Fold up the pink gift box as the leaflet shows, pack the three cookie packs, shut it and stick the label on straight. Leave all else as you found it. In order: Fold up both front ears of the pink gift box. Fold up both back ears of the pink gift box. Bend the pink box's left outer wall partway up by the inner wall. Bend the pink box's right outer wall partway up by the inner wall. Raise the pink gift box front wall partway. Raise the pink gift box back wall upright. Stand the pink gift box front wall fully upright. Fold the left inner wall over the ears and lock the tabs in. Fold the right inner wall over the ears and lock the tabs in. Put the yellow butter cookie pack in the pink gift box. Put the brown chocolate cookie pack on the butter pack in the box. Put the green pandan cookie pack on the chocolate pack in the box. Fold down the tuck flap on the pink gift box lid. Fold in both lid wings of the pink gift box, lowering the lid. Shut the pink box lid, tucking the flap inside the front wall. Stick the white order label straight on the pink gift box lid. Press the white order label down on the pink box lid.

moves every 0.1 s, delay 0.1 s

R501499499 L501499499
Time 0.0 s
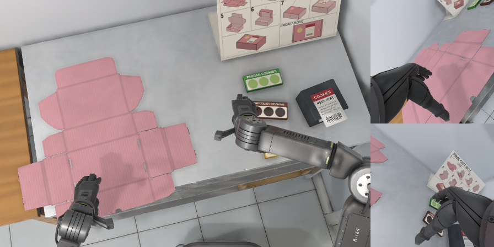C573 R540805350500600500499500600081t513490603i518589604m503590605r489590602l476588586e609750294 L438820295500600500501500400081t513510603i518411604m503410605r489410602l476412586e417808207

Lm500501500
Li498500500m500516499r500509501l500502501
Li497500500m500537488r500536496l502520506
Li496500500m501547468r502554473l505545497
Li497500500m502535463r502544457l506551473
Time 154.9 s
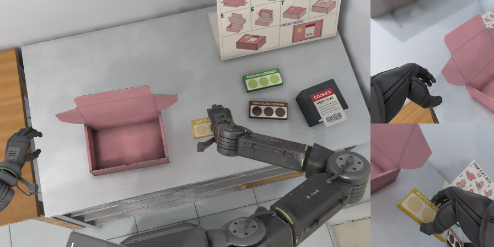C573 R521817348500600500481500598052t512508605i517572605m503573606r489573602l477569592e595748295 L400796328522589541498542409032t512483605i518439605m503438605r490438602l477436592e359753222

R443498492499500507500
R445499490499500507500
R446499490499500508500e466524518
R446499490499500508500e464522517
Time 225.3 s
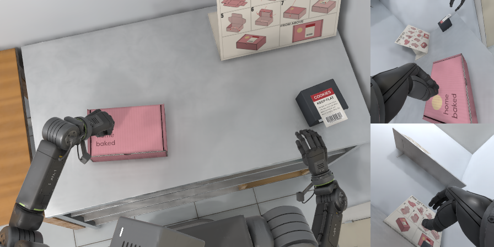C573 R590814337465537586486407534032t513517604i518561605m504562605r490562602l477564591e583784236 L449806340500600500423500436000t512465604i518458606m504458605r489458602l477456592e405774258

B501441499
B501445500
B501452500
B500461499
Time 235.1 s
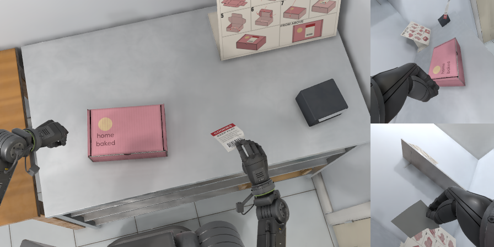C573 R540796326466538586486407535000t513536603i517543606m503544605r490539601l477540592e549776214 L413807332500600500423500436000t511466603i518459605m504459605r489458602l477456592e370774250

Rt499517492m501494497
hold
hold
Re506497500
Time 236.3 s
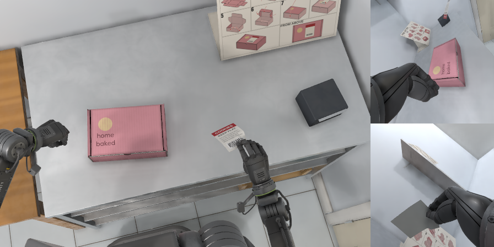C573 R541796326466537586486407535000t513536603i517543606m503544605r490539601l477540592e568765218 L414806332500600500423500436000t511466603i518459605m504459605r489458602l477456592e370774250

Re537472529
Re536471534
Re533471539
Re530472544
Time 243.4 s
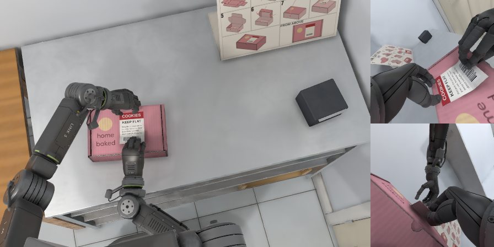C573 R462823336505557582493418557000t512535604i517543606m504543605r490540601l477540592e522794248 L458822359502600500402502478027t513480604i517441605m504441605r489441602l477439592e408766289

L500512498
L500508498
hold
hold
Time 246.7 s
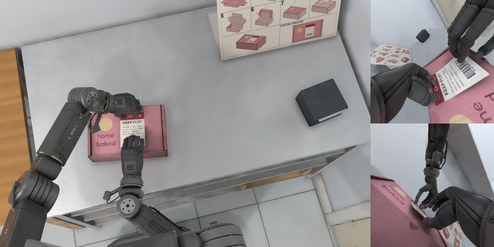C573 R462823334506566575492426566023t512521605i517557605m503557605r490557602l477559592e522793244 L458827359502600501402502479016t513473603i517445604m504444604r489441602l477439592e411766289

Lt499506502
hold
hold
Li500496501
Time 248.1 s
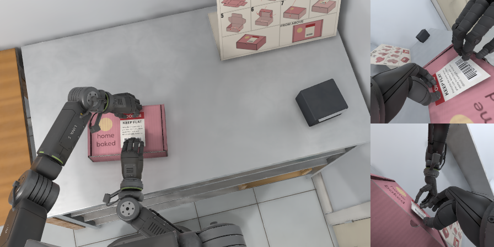C573 R462823332506566575492426566023t513522604i517557605m503557605r490557602l477559592e522793243 L458827359502600500402502479017t514473603i517445605m504443604r489441602l477439592e411766289

R500500497
R500499490
R501498482 L499505498
R501497477
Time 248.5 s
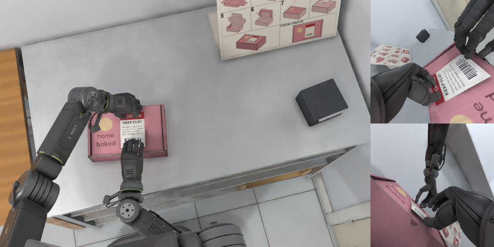C573 R462823330506566575492426566023t513522604i517557605m503557605r490557602l477559592e522793242 L459827359502600500402502479017t514474603i517445605m504443604r489441602l477439592e411766289

R501499477t500504500i501496500m500497500r500497500l500496500
R501505483502498502500t500505500i501495500m500496500r500496500l500495500
R502512489503497504500i500495500m500496500r500496500l500494500
R503517493503496505500t500504500i500494500m500495500r500496500l500494500
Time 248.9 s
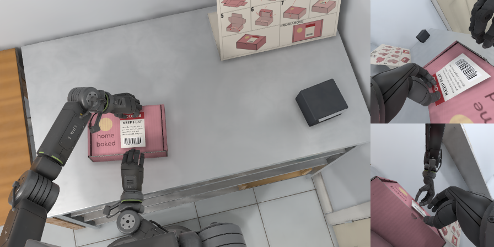C573 R462823323504565576492425565016t513525604i518553605m503554605r490554602l477555592e525792237 L458827359502600501402502479018t513474603i517445605m504442604r489441602l477439592e411766289

R503519494503496506500t500504500i500494500m500495500r500496500l500494500 L499505499
R503519494503496506500t500504500i500494500m500495500r500496500l500494500 L499505499500499500500
R503517496503496505500t500504500i500494500m500495500r500496500l500494500
R501513502t500505500i500494500m500495500r500496500
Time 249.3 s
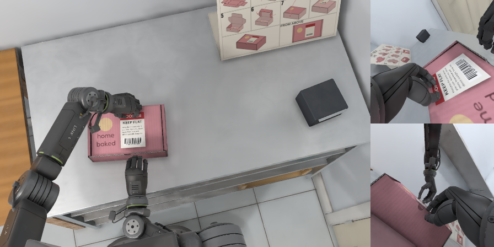C573 R463829321496562578495422562005t513530605i518547606m503548605r490549602l476547592e528792240 L458827359502600501402502479018t513474603i517444605m504442604r489441602l477439592e411766289

R500508507t500505500m500495500r500495500 L499505496
R499505511t500505500m500496500r500495500 L499505490
R499504510t500504499i499497499m500499500r500496500 L500505482
Rt500506498m500499499 L500505476
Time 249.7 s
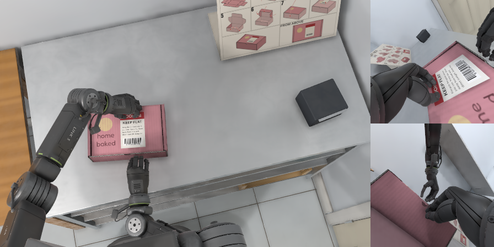C573 R463833324494561579495421561000t513534605i518542605m503542605r490544602l477544592e528793243 L458827358502600501402502478019t512475603i517443605m504442605r489441602l477439592e410767288

Rt500505498 L501505474
Rt501506498i500497499m500499500 L501505474
L501505475
L501506474
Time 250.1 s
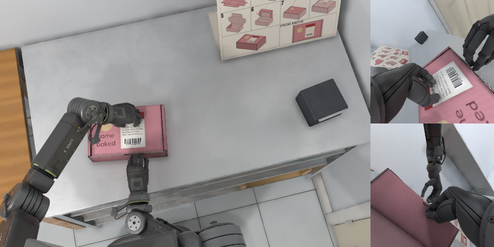C573 R463833325494561579495421561000t512535604i517542606m503542605r490542602l477544592e527793244 L459827350502600501402502478022t510477603i517442605m504441605r489441602l477439592e404772282

L502506474
L502506474
L502505475
L501505475
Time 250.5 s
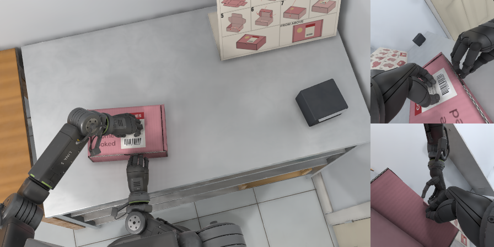C573 R463833325494561579495421561000t512535604i518542606m503542605r490542602l477544592e527793244 L459827342502600501402502478023t510477604i517442605m504441605r489441602l477439592e399776276

L501505477
L501505484
L501503491
L500497498
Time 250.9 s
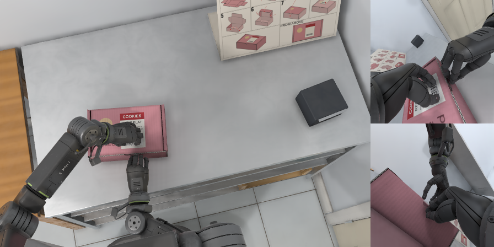C573 R463833325494561579495421561000t512535604i518542606m503542605r490542602l477544592e527793244 L460828336502600501402502478023t510477604i517442605m504441605r489441602l477439592e396778271

L501492508
L504490529
Rt501504499i500497499 L507492548t500502500
R501500500 L508496560
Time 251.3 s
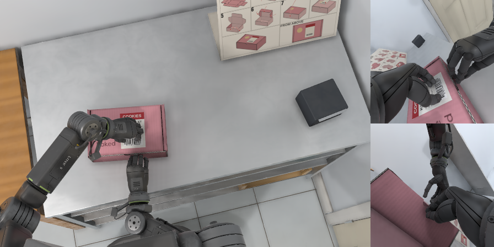C573 R462833325494561579495421561000t512535604i518542606m503542605r490542602l477544592e527793244 L460826341502600500402502478025t512479604i517441606m504441605r489441602l477439592e397777274

L508499557t500501500
Ri500498499 L506505537e534470533
L503510516e519481518
Le506493507
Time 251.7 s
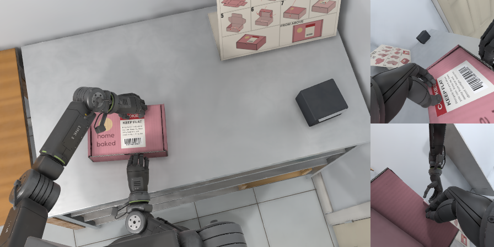C573 R463833325494562579495421561000t512534605i518542605m503541605r490542602l477544592e527793244 L463826359502600500402502478027t512480604i517441606m504441605r489441602l477439592e411766289

Rt500503499 L499505498
L499505490
L500505483e482511489
L501506477i501499500e478514486
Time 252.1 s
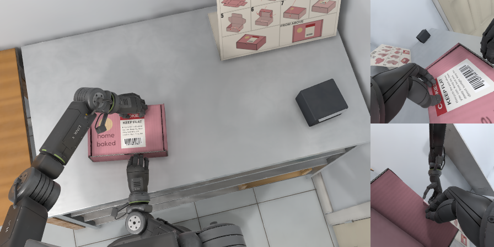C573 R463833325494561579495421561000t512534605i518540605m503542605r490542602l477544592e527793244 L463827358502600501402502478026t510480604i517441605m504441605r489441602l477439592e412764290

L501506474t503501501
Ri500501500 L501505473t504502501
L501505473t506502502
L501505473t506503502
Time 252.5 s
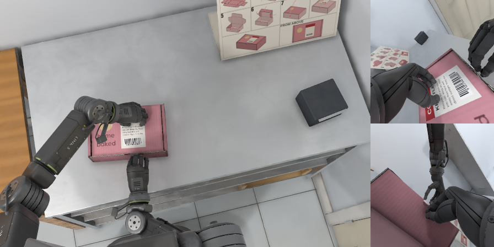C573 R463833325494561579495421561000t512533605i518540605m503541605r490542602l477544592e527793244 L463827351502600501402502478025t509478604i518441605m504441605r489441602l477439592e404769285

L501506474t507504502
L502506474t507504501
L501506474t508504501
L501506473t509505501
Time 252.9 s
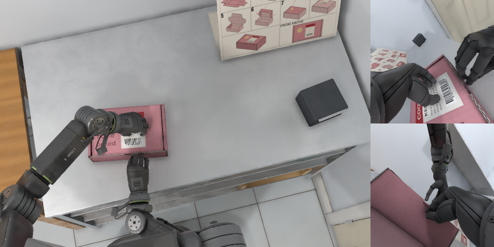C573 R463833325494562579495421561000t512534605i518541605m503541605r490542602l477544592e527793244 L464827343501600501402502478026t510479605i518441605m504441605r489441602l477439592e399772280

L501506476
L501506482t508504501
Lt508504500
hold
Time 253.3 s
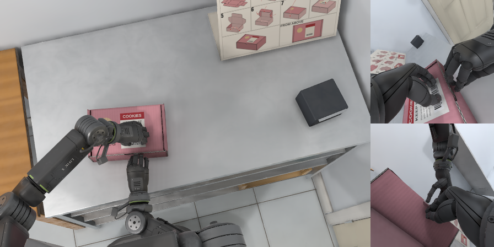C573 R463833325494561579495421561000t512534605i518541605m503541605r490542602l477544592e527793244 L464827336501600501402502478027t512480605i518441605m504441605r489441602l477439592e395774276

hold
hold
hold
Lt503502501i499500500
L499504497t502501501
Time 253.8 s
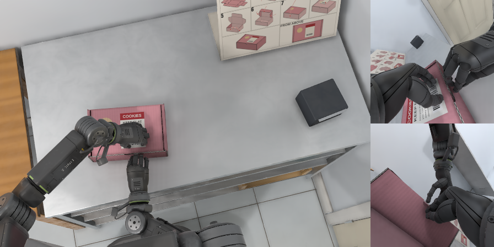C573 R463833325494561579495421561000t512534605i518541605m503541605r490542602l477544592e527793244 L464827336502600501402502478029t516482604i518441605m504441605r489441602l477439592e395774276

R500498493t500498500i501506502m500505501r499505501l499505501 L499498498
R501495485t500484501i501522503m500520502r499515502l499515502e506498493 L500490499500500500500t501501501
R501493477t500472500i500528502m500528501r499529500l501523501 L500481499t500501500
R502491475t501474499i500527498m500521499r500524500l501521500 L499475500t497500500i501499500m500498500r500498500l500498500
R517486477502500500500i499518497m500514499r501514499l501514498 L488474504501498500500t496505499i501493500m500492500r500492500l500493500
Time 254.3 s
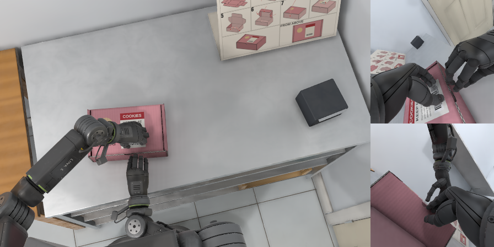C573 R463832321494562578495421561025t512520606i519557608m503559607r488557604l475558594e529792242 L464825336501600500402501478030t517483605i517441605m504441605r489441602l477439592e394774276

R536478484504500500500i499511497m500508499r501508499l501509498 L474474509500495500500t497511499i500488500m500487500r500489500l500487500
R551472488505500500500i499504499l500506498 L463474514500493500500t498512500i500487500m500487500r500488500
R557470490506500501500l500504499e556480490 L458473516499493500500r500492500
R559469491507500501500e557476493 L457473517500493500500l500498499
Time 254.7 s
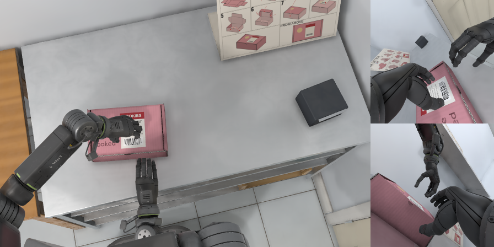C573 R473825315494559580494420559057t513505604i518575606m503573605r489574603l477575592e540789235 L457816338501600501404502474050t513492605i518430606m504429605r489430603l477426592e388771276

R558470491507501501500e555473496 L456473517500493500500t500501500
R543477493 L456473517500493500500
R523487496 L457474516499493500500
R508495499502500500500 L468481511l500497499
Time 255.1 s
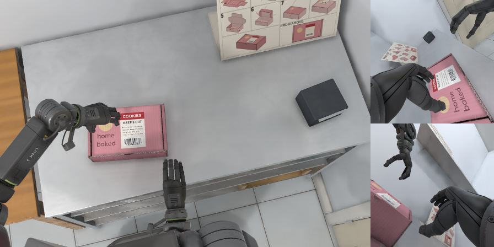C573 R492815312493554584496416554058t513504604i517575606m503574605r489575602l477576591e559780234 L442806345502600501406502466057t513495605i518426606m504426605r489426603l477427592e380766276

L483490505
L494496501500499500500
hold
hold
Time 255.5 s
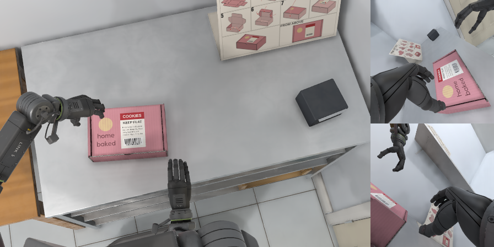C573 R494814312493553585495415553058t513504604i517575606m503574605r489575602l477576591e561779234 L433802348502600500408502462057t513495605i518426605m504426605r489426603l477426592e376763276

L501500499
hold
hold
hold
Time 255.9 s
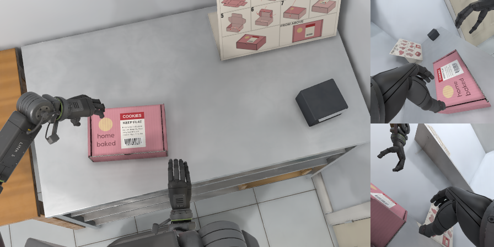C573 R494814312493553585496415553058t513504604i517575606m503574605r489575602l477576591e560779234 L434802348502600500408502461057t513495605i518426605m504426605r489426603l477426592e376763276

hold
hold
hold
hold
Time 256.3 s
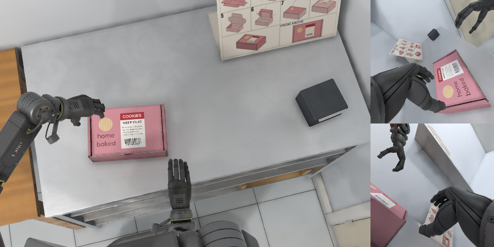C573 R494814312493553585496415553058t513504604i517575606m503574605r489575602l477576591e560779234 L434802348502600500408502461057t513495605i518426606m504426605r489426603l477426592e376763276

hold
hold
hold
hold
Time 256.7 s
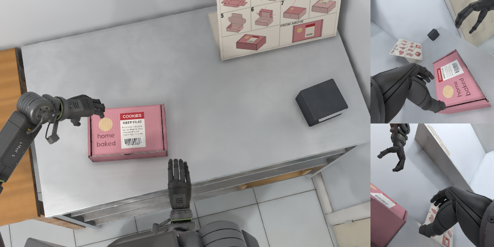C573 R494814312493553585496415553058t513504604i517575606m503574605r489575602l477576591e560779234 L434802348502600500408502461057t513495605i518426605m504426605r489426603l477426592e376763276

done
